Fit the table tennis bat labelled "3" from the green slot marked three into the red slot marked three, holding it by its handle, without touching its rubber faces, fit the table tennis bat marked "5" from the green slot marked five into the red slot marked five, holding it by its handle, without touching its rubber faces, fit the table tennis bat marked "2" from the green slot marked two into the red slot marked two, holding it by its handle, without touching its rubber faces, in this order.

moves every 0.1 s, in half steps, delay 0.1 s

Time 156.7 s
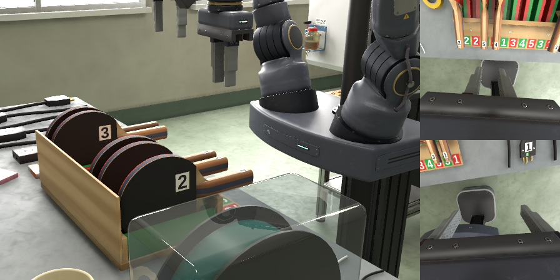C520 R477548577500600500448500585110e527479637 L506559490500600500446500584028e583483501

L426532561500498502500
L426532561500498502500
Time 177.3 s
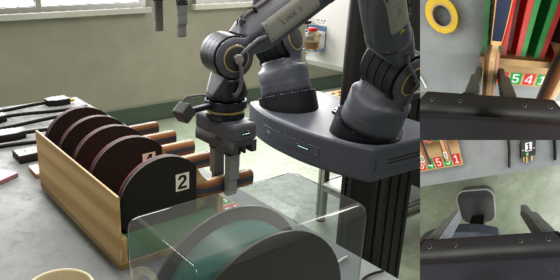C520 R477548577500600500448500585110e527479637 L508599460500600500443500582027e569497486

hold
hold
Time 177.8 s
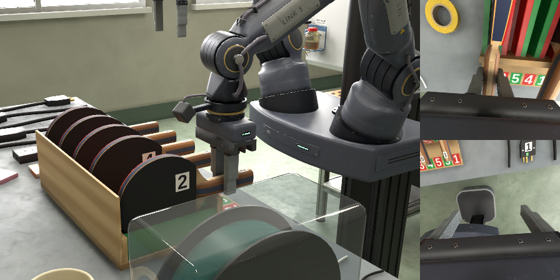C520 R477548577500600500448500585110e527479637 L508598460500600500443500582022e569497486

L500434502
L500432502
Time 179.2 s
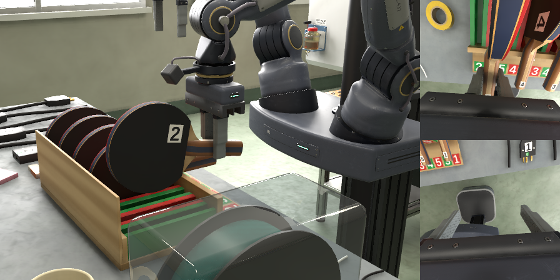C520 R477548577500600500448500585110e527479637 L503585467501600500443501582022e571494490

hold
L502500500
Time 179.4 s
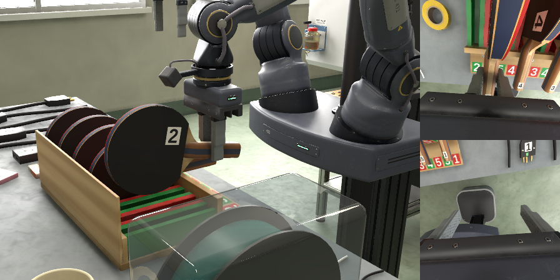C520 R477548577500600500448500585110e527479637 L503587468501600500443500582022e570494490

hold
hold
L504498501505500493500
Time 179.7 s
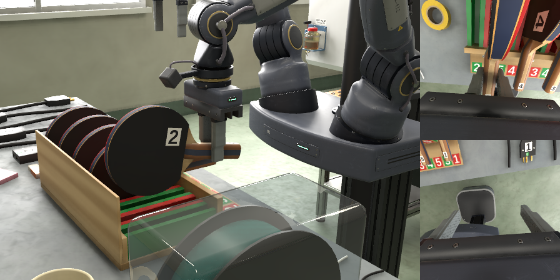C520 R477548577500600500448500585110e527479637 L503587468501600500443500582022e570494490

L506498503512500484500
L505498503515500478500
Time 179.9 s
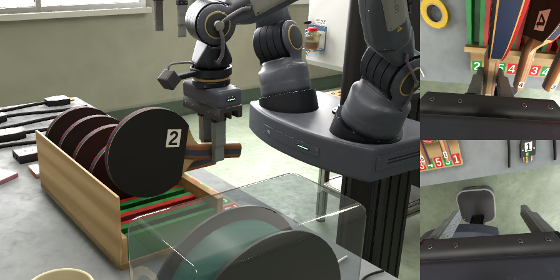C520 R477548577500600500448500585110e527479637 L503587468505600503443500582022e569495489

L503498504515500480500
L503498504509500489500
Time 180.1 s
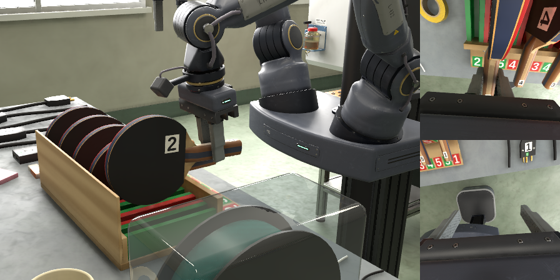C520 R477548577500600500448500585110e527479637 L503587468514599509443500582022e565498488

hold
hold
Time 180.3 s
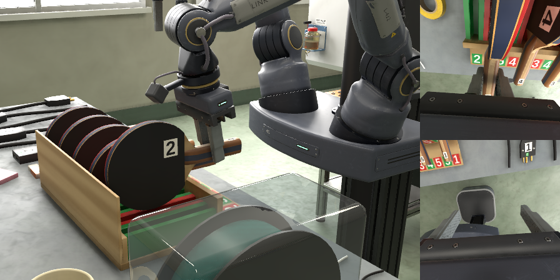C520 R477548577500600500448500585110e527479637 L504587468517598512443500582022e562500487

L502498500
L502498500500500500500
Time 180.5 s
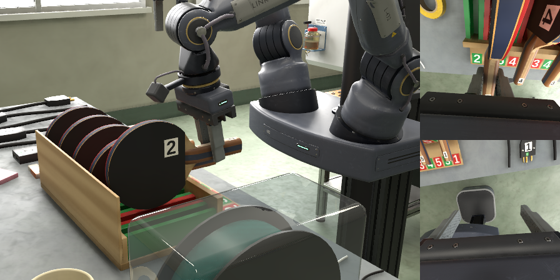C520 R477548577500600500448500585110e527479637 L504587468517598512443500582022e563500487

hold
L500500500
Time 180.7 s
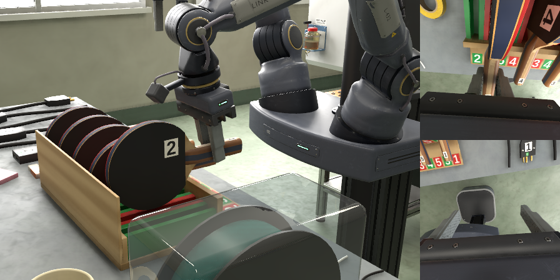C520 R477548577500600500448500585110e527479637 L504587468517598512443500582022e562500487

L500502498
L500510498
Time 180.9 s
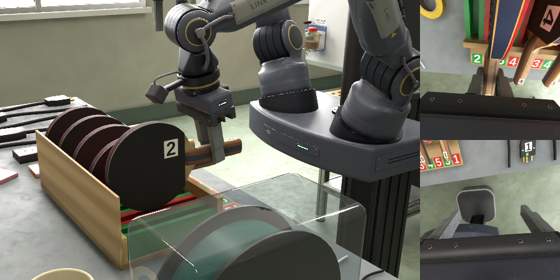C520 R477548577500600500448500585110e527479637 L504587468517598512443500582022e562501487

L500520498
L500532500
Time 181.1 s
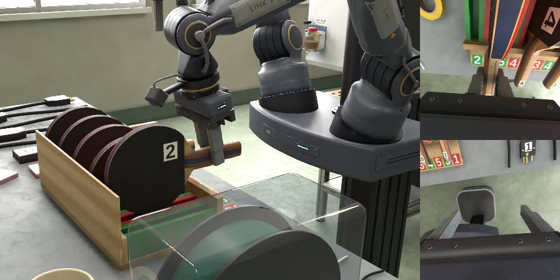C520 R477548577500600500448500585110e527479637 L503589468517598512443500582022e562501487

L502544502
L502542502
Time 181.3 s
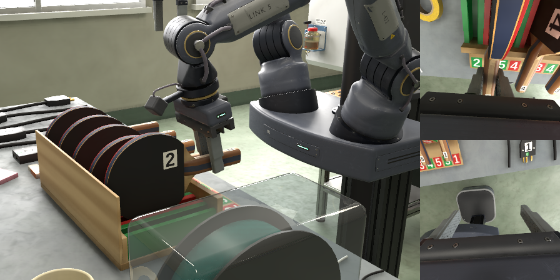C520 R477548577500600500448500585110e527479637 L503593468517598512443500582022e561502486

L502528500
L502516502
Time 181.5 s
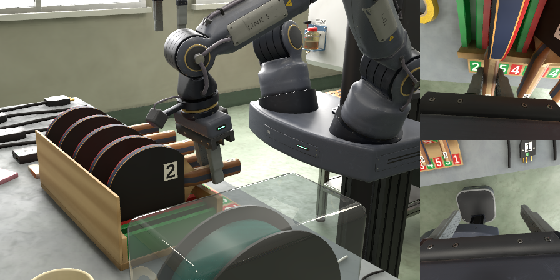C520 R477548577500600500448500585110e527479637 L503597468517598512443500582022e559504485

hold
hold
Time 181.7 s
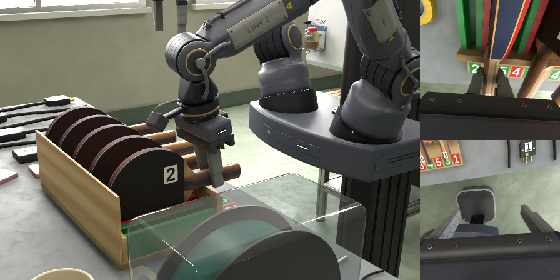C520 R477548577500600500448500585110e527479637 L503599468517598512443500582022e559504485

hold
L502502502500500500510
L502502502500500500505
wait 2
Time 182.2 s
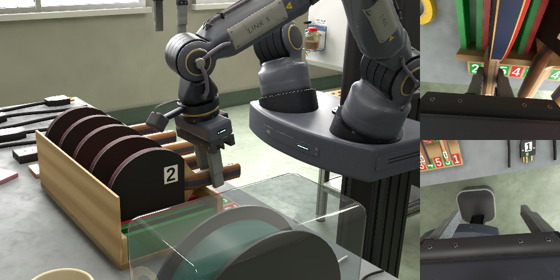C520 R477548577500600500448500585110e527479637 L503599468517598512443500582022e559505485

hold
hold
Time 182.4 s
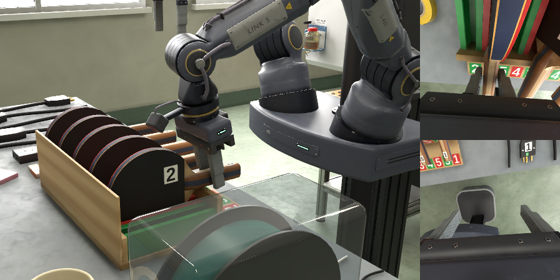C520 R477548577500600500448500585110e527479637 L503599468517598512443500582027e559505485

hold
hold
L500474500
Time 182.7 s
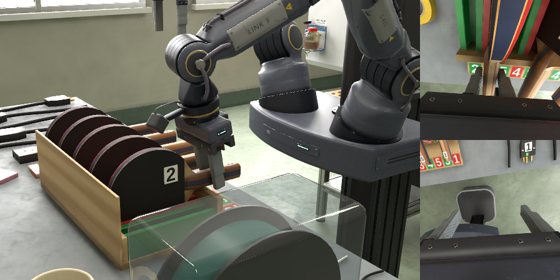C520 R477548577500600500448500585110e527479637 L504599468517598512443500582027e559505485

L500446502
L505420503
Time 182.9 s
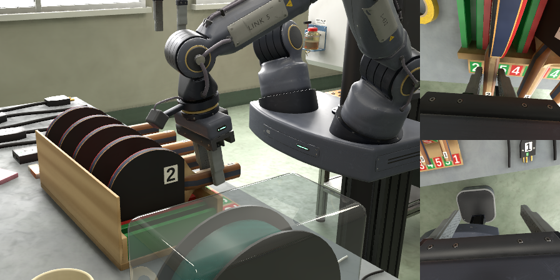C520 R477548577500600500448500585110e527479637 L503595468517598512443500582027e559504485

L511406507500500500540
L523402517500500500540
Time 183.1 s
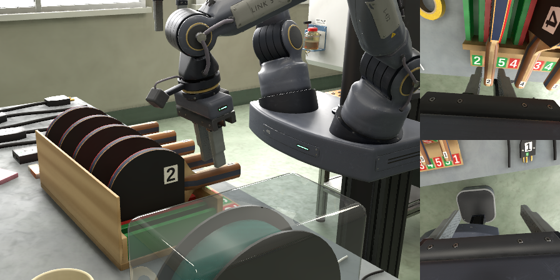C520 R477548577500600500448500585110e527479637 L504586468517598512443500582027e562501487

L536408525500500498540
L540428527500500498540
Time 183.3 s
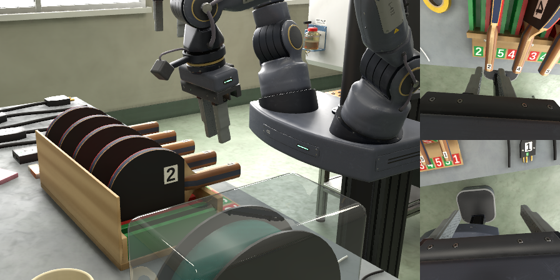C520 R477548577500600500448500585110e527479637 L507576470517598512443500582031e566496489

L536450525502500500540
L525472517502500500540
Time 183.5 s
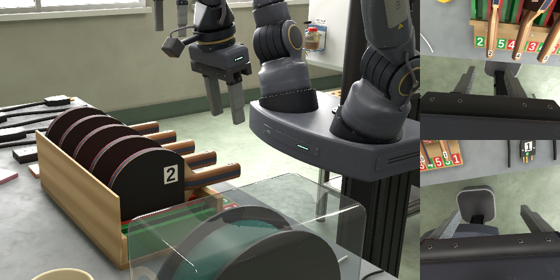C520 R477548577500600500448500585110e527479637 L511569473517598511443500582060e571492492

L509492507500500500540
L502500502500500498536
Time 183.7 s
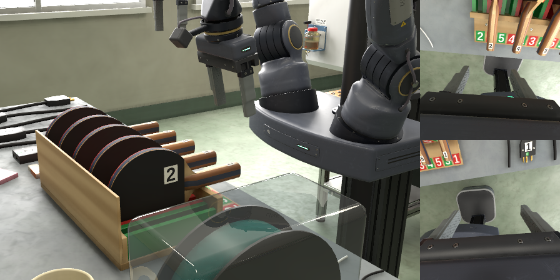C520 R477548577500600500448500585110e527479637 L513566474517598512443500582081e575490493

hold
L502498500500500500500
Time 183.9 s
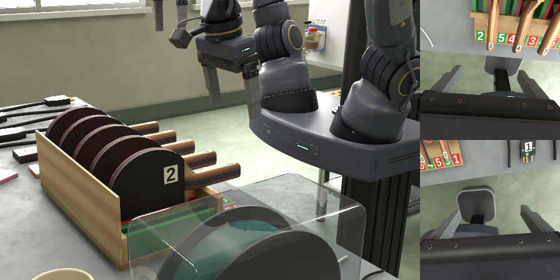C520 R477548577500600500448500585110e527479637 L513567474517598512443500582109e574490493

hold
hold
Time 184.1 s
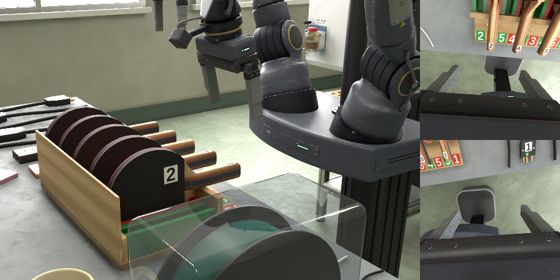C520 R477548577500600500448500585110e527479637 L513566474517598512443500582110e574490493

hold
hold
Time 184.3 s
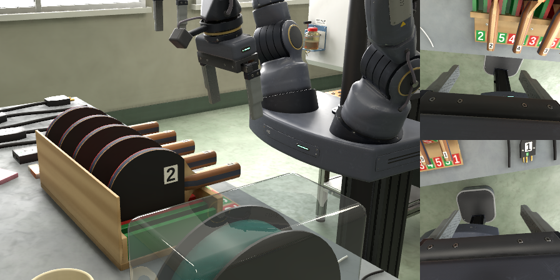C520 R477548577500600500448500585110e527479637 L513566474517598512443500582110e574490493

hold
hold
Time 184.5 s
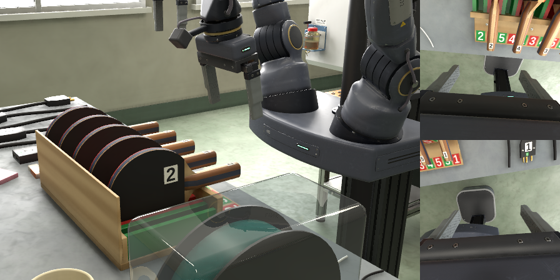C520 R477548577500600500448500585110e527479637 L513566474517598512443500582110e574490493

hold
hold
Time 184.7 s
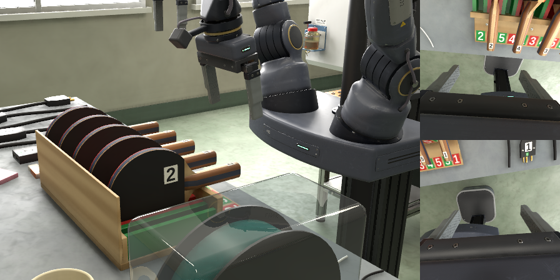C520 R477548577500600500448500585110e527479637 L513566474517598512443500582110e574490493

hold
hold
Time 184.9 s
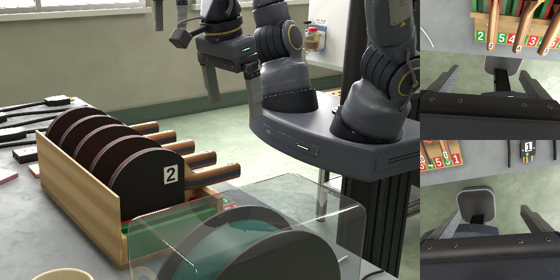C520 R477548577500600500448500585110e527479637 L513566474517598512443500582110e574490493

done
